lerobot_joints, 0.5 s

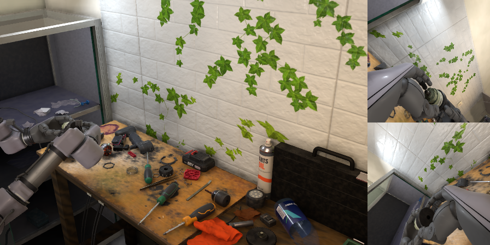R joints 15 -6 105 60 -71 41, 550 -14 890, -12 99 -8, 98 11 -16, 44, tips 14 16 124, 23 75 126, 5 76 125, -12 43 55, -28 40 50. L joints 3 -3 106 86 -43 10, 540 38 883, 16 -97 15, -97 -19 -18, 46, tips 15 -17 125, 23 -77 125, 5 -77 125, -11 -40 66, -27 -37 60. Torso joints 328. Base. Camera -29 -1119 1462, 64 64 -43, 70 -71 -3
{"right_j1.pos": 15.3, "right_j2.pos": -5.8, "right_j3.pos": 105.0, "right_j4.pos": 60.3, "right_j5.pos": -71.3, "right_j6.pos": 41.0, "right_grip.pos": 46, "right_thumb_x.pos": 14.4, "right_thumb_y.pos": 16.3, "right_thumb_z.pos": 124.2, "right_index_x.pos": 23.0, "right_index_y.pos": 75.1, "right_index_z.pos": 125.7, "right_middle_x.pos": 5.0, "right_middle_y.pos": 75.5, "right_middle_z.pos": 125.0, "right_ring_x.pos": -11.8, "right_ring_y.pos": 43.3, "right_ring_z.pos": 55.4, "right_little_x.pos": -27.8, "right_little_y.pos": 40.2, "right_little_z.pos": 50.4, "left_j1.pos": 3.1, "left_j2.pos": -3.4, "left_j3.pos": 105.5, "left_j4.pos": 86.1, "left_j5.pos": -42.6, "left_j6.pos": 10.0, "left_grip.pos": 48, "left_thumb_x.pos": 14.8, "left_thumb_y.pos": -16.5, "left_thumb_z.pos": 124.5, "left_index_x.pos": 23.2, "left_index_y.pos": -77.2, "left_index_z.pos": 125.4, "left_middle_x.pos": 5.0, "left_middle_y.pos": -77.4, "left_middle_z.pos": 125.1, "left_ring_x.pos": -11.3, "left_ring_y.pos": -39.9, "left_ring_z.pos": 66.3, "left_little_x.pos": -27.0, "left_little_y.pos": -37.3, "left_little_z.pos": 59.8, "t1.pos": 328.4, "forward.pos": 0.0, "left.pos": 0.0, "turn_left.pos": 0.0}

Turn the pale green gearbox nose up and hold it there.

{"right_j1.pos": 15.4, "right_j2.pos": -5.7, "right_j3.pos": 105.0, "right_j4.pos": 60.4, "right_j5.pos": -71.2, "right_j6.pos": 41.1, "right_grip.pos": 30, "right_thumb_x.pos": 19.7, "right_thumb_y.pos": 61.2, "right_thumb_z.pos": 108.3, "right_index_x.pos": 22.0, "right_index_y.pos": 53.2, "right_index_z.pos": 120.4, "right_middle_x.pos": 5.0, "right_middle_y.pos": 52.5, "right_middle_z.pos": 117.0, "right_ring_x.pos": -11.7, "right_ring_y.pos": 43.3, "right_ring_z.pos": 55.4, "right_little_x.pos": -27.6, "right_little_y.pos": 40.2, "right_little_z.pos": 50.3, "left_j1.pos": 3.1, "left_j2.pos": -3.4, "left_j3.pos": 105.5, "left_j4.pos": 86.1, "left_j5.pos": -42.6, "left_j6.pos": 10.1, "left_grip.pos": 33, "left_thumb_x.pos": 14.9, "left_thumb_y.pos": -24.3, "left_thumb_z.pos": 124.5, "left_index_x.pos": 22.9, "left_index_y.pos": -69.0, "left_index_z.pos": 125.4, "left_middle_x.pos": 5.0, "left_middle_y.pos": -69.7, "left_middle_z.pos": 125.1, "left_ring_x.pos": -11.3, "left_ring_y.pos": -39.9, "left_ring_z.pos": 67.0, "left_little_x.pos": -26.9, "left_little_y.pos": -38.1, "left_little_z.pos": 59.1, "t1.pos": 328.5, "forward.pos": 0.0, "left.pos": 0.0, "turn_left.pos": 0.0}
